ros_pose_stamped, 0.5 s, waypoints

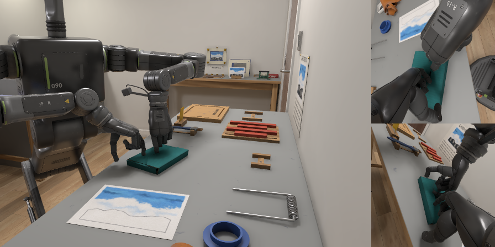R 377 79 830, 9 7 -99, 38 92 10, 50, tips 15 3 124, 15 91 125, 6 44 75, -10 40 66, -21 39 59. L 365 184 840, -41 21 -89, -79 40 46, 37, tips 15 -11 113, 15 -83 114, 6 -44 75, -10 -40 66, -21 -39 60. Base. Camera 1109 -300 1177, -73 62 -29, 64 77 0
right_pose: {position: {x: 0.3773, y: 0.0790, z: 0.8299}, orientation: {x: 0.196, y: 0.979, z: 0.043, w: 0.038}}
right_gripper: {position: 0.0495}
right_thumb: {thumb_x: 0.0147, thumb_y: 0.0026, thumb_z: 0.1242}
right_index: {index_x: 0.0150, index_y: 0.0908, index_z: 0.1251}
right_middle: {middle_x: 0.0062, middle_y: 0.0435, middle_z: 0.0747}
right_ring: {ring_x: -0.0098, ring_y: 0.0402, ring_z: 0.0658}
right_little: {little_x: -0.0210, little_y: 0.0394, little_z: 0.0593}
left_pose: {position: {x: 0.3650, y: 0.1844, z: 0.8397}, orientation: {x: 0.507, y: -0.828, z: -0.205, w: 0.124}}
left_gripper: {position: 0.0370}
left_thumb: {thumb_x: 0.0154, thumb_y: -0.0111, thumb_z: 0.1133}
left_index: {index_x: 0.0150, index_y: -0.0827, index_z: 0.1137}
left_middle: {middle_x: 0.0063, middle_y: -0.0435, middle_z: 0.0745}
left_ring: {ring_x: -0.0101, ring_y: -0.0400, ring_z: 0.0658}
left_little: {little_x: -0.0213, little_y: -0.0393, little_z: 0.0599}
base: {forward: 0.0000, left: 0.0000, turn_left: 0.000}

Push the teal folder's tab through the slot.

right_pose: {position: {x: 0.3774, y: 0.0756, z: 0.8247}, orientation: {x: 0.198, y: 0.979, z: 0.023, w: 0.032}}
right_gripper: {position: 0.0345}
right_thumb: {thumb_x: 0.0152, thumb_y: 0.0030, thumb_z: 0.1241}
right_index: {index_x: 0.0170, index_y: 0.0808, index_z: 0.1270}
right_middle: {middle_x: 0.0062, middle_y: 0.0436, middle_z: 0.0750}
right_ring: {ring_x: -0.0098, ring_y: 0.0395, ring_z: 0.0657}
right_little: {little_x: -0.0207, little_y: 0.0394, little_z: 0.0593}
left_pose: {position: {x: 0.3637, y: 0.1835, z: 0.8459}, orientation: {x: 0.502, y: -0.823, z: -0.226, w: 0.139}}
left_gripper: {position: 0.0378}
left_thumb: {thumb_x: 0.0153, thumb_y: -0.0111, thumb_z: 0.1133}
left_index: {index_x: 0.0150, index_y: -0.0842, index_z: 0.1139}
left_middle: {middle_x: 0.0063, middle_y: -0.0436, middle_z: 0.0746}
left_ring: {ring_x: -0.0101, ring_y: -0.0400, ring_z: 0.0660}
left_little: {little_x: -0.0210, little_y: -0.0394, little_z: 0.0600}
base: {forward: 0.0000, left: -0.0001, turn_left: 0.000}
